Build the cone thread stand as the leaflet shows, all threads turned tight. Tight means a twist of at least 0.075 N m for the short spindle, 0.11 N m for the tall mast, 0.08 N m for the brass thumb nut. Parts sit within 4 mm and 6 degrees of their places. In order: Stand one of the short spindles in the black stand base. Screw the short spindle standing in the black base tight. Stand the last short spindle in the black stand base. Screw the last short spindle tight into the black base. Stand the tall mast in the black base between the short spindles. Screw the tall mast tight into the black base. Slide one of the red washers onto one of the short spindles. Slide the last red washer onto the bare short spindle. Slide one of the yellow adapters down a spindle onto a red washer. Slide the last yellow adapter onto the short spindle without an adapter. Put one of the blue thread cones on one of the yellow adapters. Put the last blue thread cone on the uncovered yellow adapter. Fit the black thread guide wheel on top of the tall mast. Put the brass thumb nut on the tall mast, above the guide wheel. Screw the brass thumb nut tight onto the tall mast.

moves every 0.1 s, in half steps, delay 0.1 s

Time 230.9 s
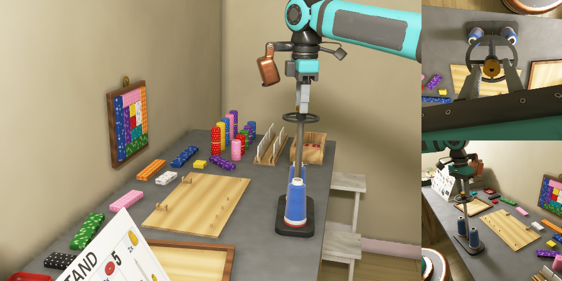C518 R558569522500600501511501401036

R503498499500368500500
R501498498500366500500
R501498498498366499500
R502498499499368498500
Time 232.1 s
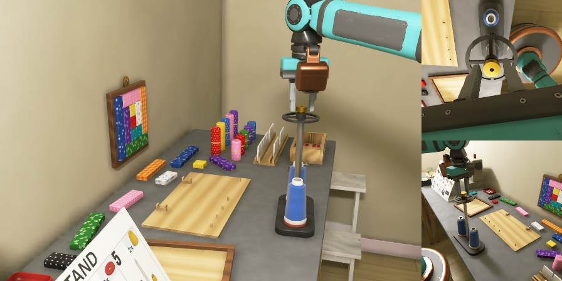C518 R559569522500600500600500499030

hold
R500498498500500500494
hold
hold
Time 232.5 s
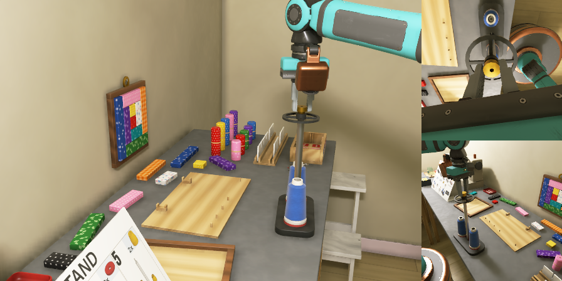C518 R559569522500600500600500499026

R502498498500532500500
R502498498500576500500
R502498498500612500500
R502498498500628500500
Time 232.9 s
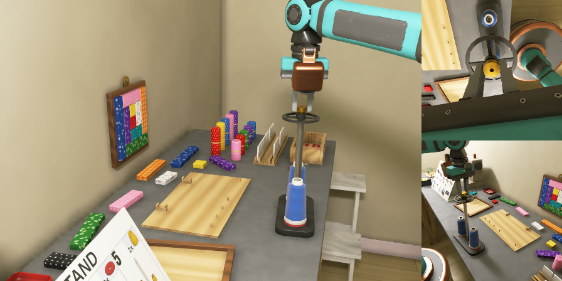C518 R559569522500600500598500482025

R501498497501632502500
R502498499501634502500
R501498499501634501500
R501498498499632502500
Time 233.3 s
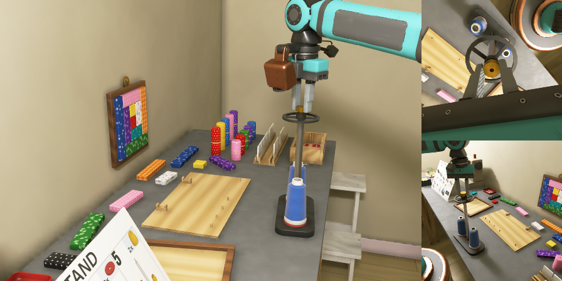C518 R559569522500600500557500418025

R501498498499632502500
R500498498500634500500
R500498498500634500500
R502498498500634502500
